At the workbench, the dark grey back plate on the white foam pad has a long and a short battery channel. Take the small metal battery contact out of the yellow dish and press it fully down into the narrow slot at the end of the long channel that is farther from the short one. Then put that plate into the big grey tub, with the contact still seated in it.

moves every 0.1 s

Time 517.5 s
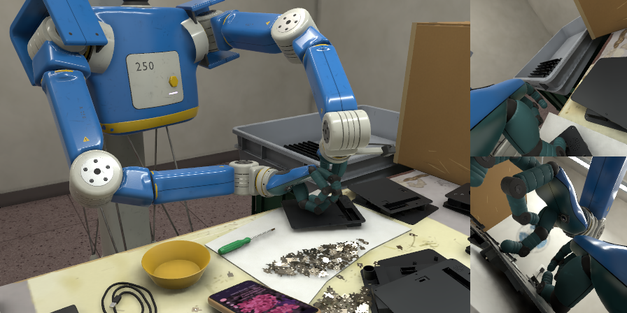C519 R544590435561550438540413470000t520540602i518562608m506534576e426578443 L550592465507598518508518402035t515490615i515416616m506466576e532512501

hold
hold
hold
hold
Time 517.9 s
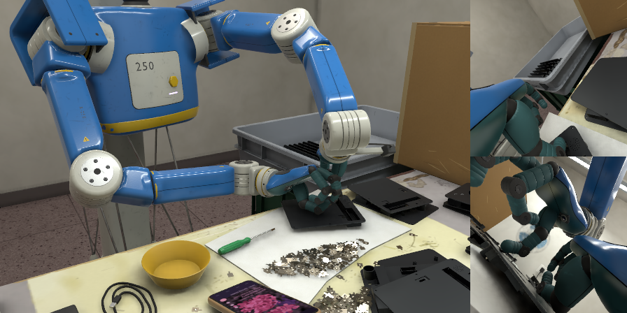C519 R544590435561550438540413470000t520540602i518562608m506534576e426578443 L550592465507598518508518402035t515490615i515416616m506466576e532512501

hold
hold
hold
hold
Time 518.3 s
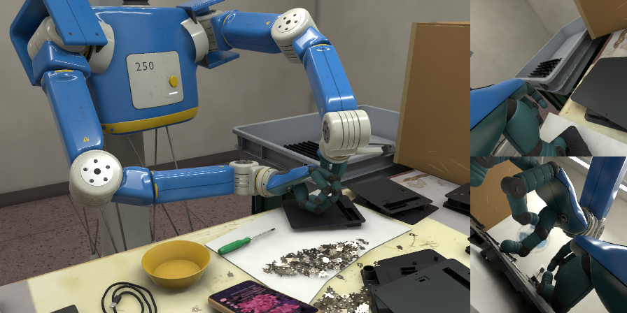C519 R544590435561550438540413470000t520540602i518562608m506534576e426578443 L550592465507598518508518402035t515490615i515416616m506466576e532512501

hold
hold
hold
hold
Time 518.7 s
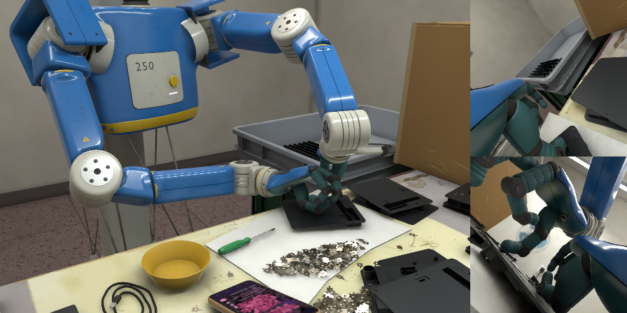C519 R544590435561550438540413470000t520540602i518562608m506534576e426578443 L550592465507598518508518402035t515490615i515416616m506466576e532512501

hold
L500500501
hold
hold
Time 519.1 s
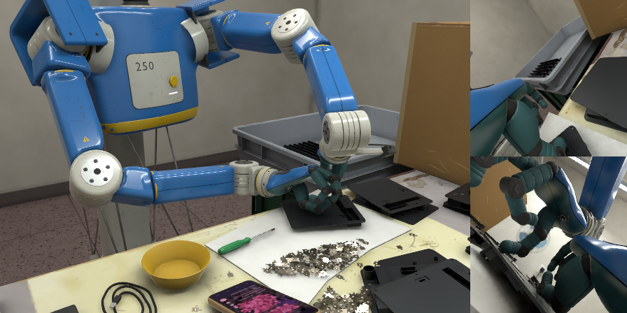C519 R544590435561550438540413470000t520540602i518562608m506534576e426578443 L550593465507598518508518402035t515490615i515416616m506466576e532513501

L500500501
L500501501
L500502500
L500503500
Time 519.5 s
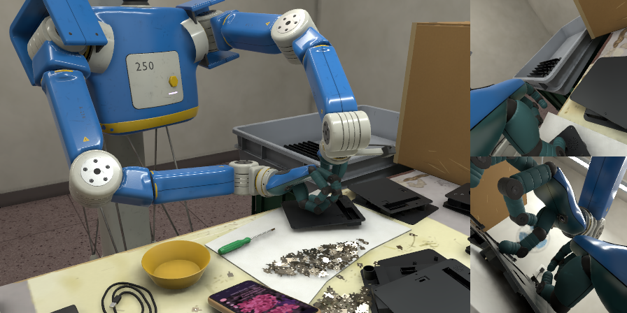C519 R544590435561550438540413470000t520540602i518562608m506534576e426578443 L550593465507598518508517402034t515490614i515416616m506466576e532513501

hold
L500504501
L500505501
L500506501
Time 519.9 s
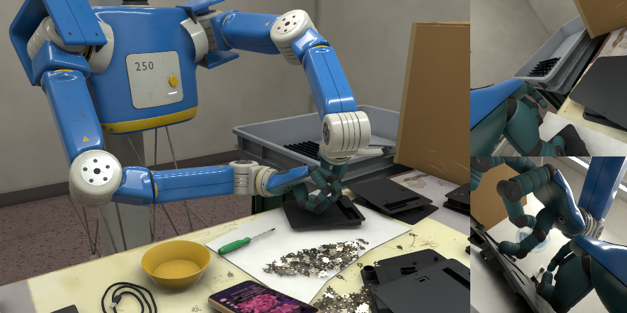C519 R544590435561550438540413470000t520540602i518562608m506534576e426578443 L550593465507598517508517402032t515488614i515416616m506466576e532513501

L500507501
L500507502
L500508502
R501500500 L500508502
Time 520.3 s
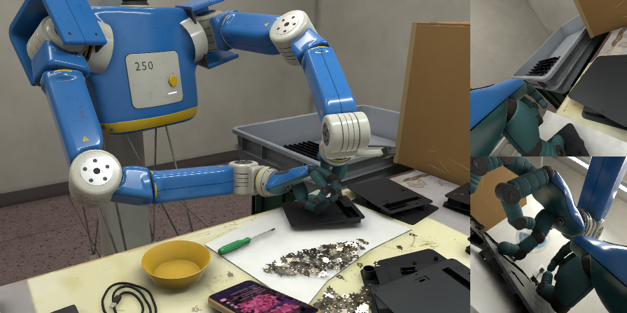C519 R544590436561549438540413470000t521540602i518562608m506534576e427578443 L550594464508598517508516402031t515487613i515416616m506466576e532514501

L500508502
hold
hold
hold
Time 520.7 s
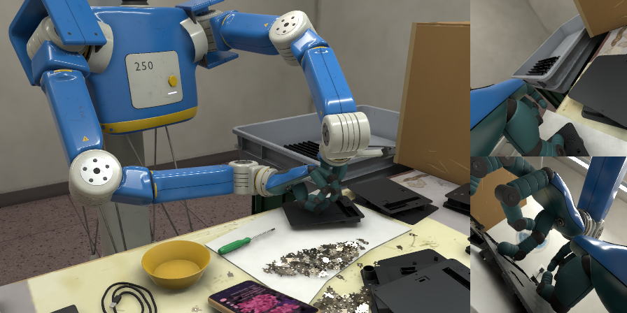C519 R544590436561549438540413470000t521540603i518562608m506534576e427578443 L550594464508598516508516402030t515486613i515416616m506466576e531514501

hold
hold
hold
hold
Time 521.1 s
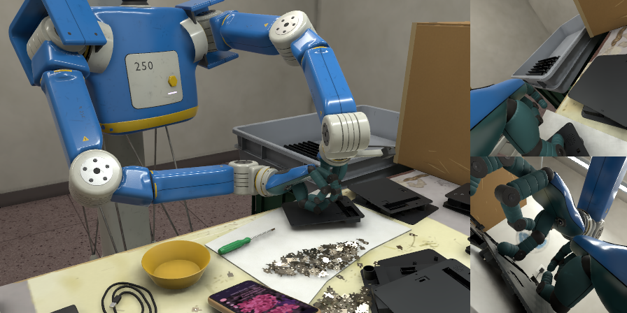C519 R544590436561549438540413470000t521540603i518562608m506534576e427578443 L550594464508598516508516402030t515486613i515416616m506466576e531514501

hold
hold
hold
hold
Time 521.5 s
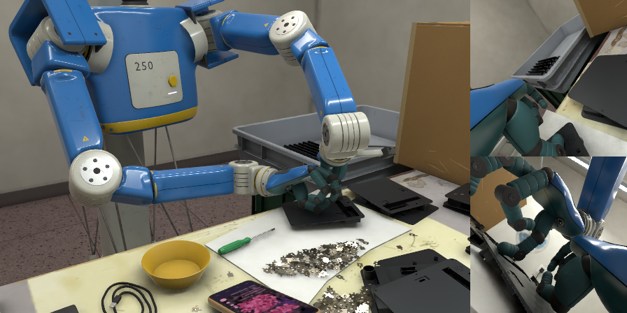C519 R544590436561549438540413470000t521540603i518562608m506534576e427578443 L550594464508598516508516402030t515486613i515416616m506466576e531514501

hold
hold
hold
hold
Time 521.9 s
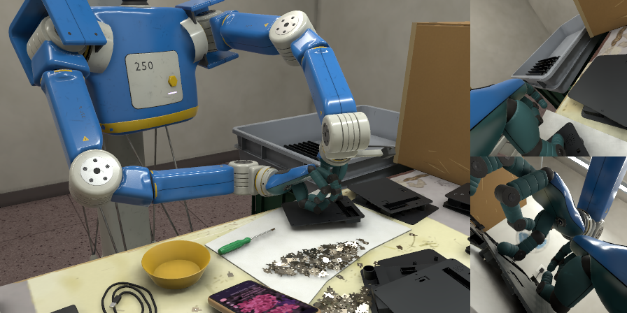C519 R544590436561549438540413470000t521539603i518562608m506534576e427578443 L550594464508598516508516402030t515486613i515416616m506466576e531514501

hold
hold
hold
hold
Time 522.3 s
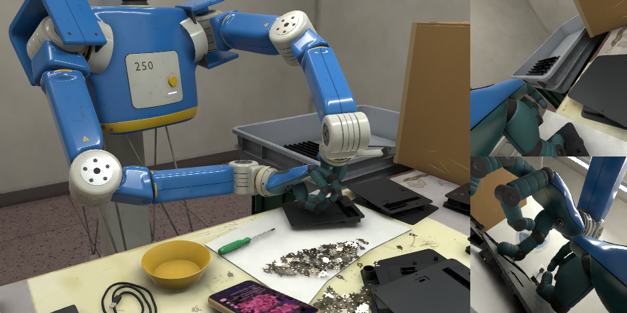C519 R544590436561549438540413470000t521539603i518562608m506534576e427578443 L550594464508598516508516402030t515486613i515416616m506466576e531514501

hold
hold
L500504503
L499500504
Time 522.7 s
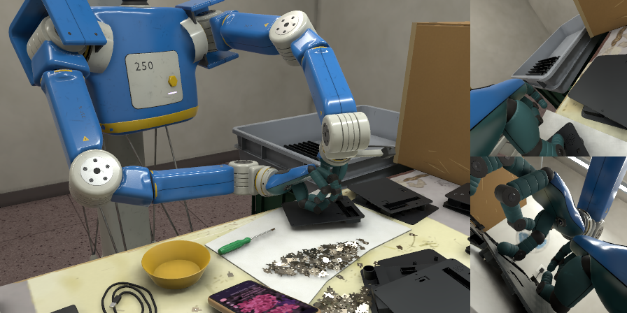C519 R544590436561549438540413470000t521539603i518562608m506534576e427578443 L550594464508598516508516402031t515487613i515416616m506466576e532514501

L499496504
L499494503
L499491502
L498489501
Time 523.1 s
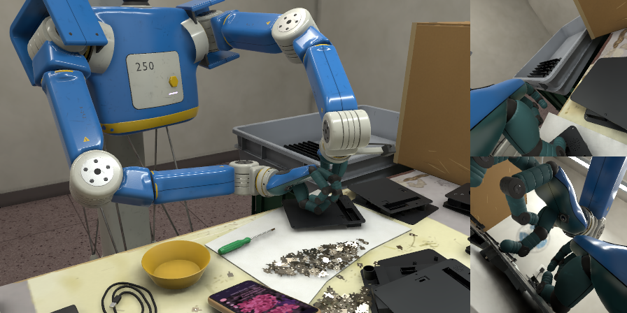C519 R544590435561550438540413470000t520539603i518562608m506534576e427578443 L550592465507598518508517402034t515490615i515416616m506466576e532512502

L498488501
L499489501
hold
L499497501
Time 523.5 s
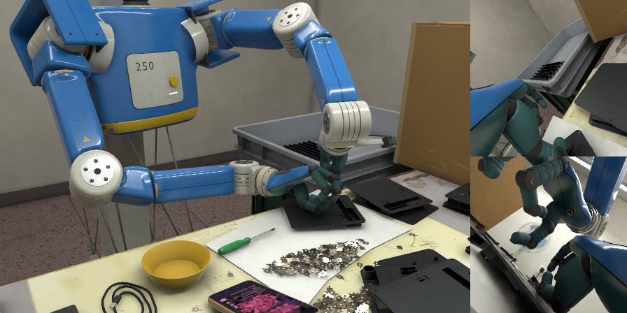C519 R544590435561550438540413470000t520539603i518562608m506534576e427578443 L550588465507598518508517402034t515490615i515416616m506466576e533509502

hold
hold
hold
hold
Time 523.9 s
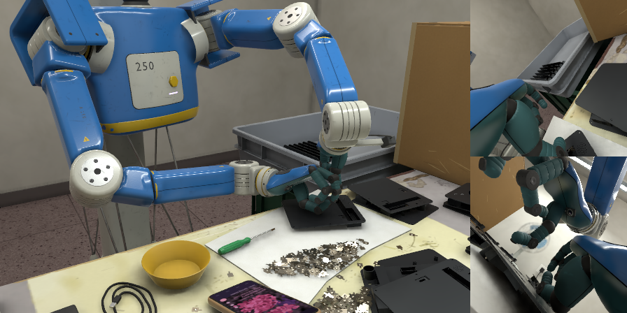C519 R544590435561550438540413470000t520539603i518562608m506534576e427578443 L550588465507598518508518402034t515490615i515416616m506466576e533509502

hold
hold
hold
hold
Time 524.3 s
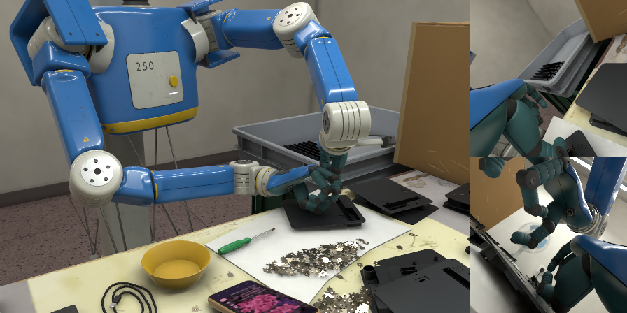C519 R544590435561550438540413470000t520539603i518562608m506534576e427578443 L550588465507598518508518402034t515490615i515416616m506466576e533509502

hold
hold
hold
hold
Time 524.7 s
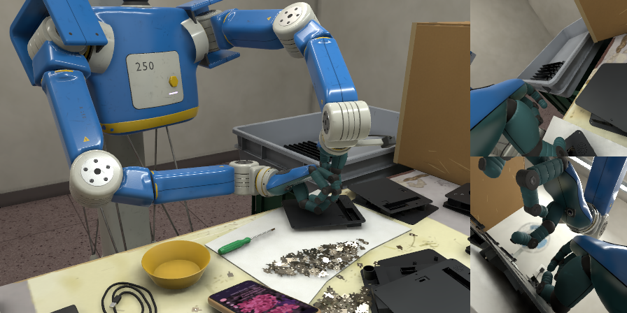C519 R544590435561550438540413470000t520539603i518562608m506534576e427578443 L550588465507598518508518402034t515490615i515416616m506466576e533509502

hold
hold
hold
hold
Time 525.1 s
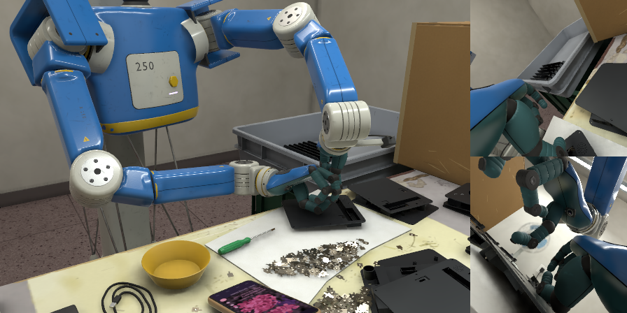C519 R544590435561550438540413470000t520539603i518562608m506534576e427578443 L550588465507598518508518402034t515490615i515416616m506466576e533509502

hold
hold
hold
hold
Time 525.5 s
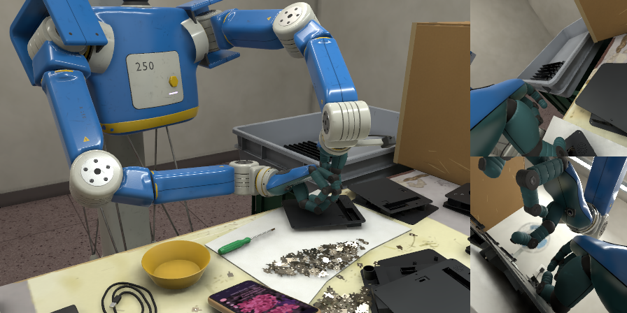C519 R544590435561550438540413470000t520539603i518562608m506534576e427578443 L550588465507598518508518402034t515490615i515416616m506466576e533509502

hold
hold
hold
hold
